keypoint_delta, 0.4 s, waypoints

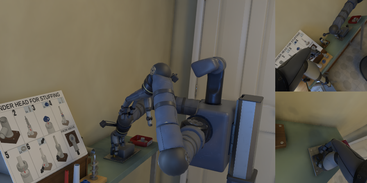R -72 623 1642, 0 100 0, -31 0 95, 16, tips 15 25 124, 16 68 125, 7 45 63, -10 43 57, -22 42 52. L 28 352 1277, 0 100 0, 71 0 -70, 96, tips 15 12 123, 21 -106 124, 4 -106 125, -13 -107 122, -28 -104 102. Base. Camera 669, 1 19 98, 100 -7 0

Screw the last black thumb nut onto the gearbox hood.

R500500501515499516484499482t500500500i499500500m500499509r500499507l501498505 L500500500
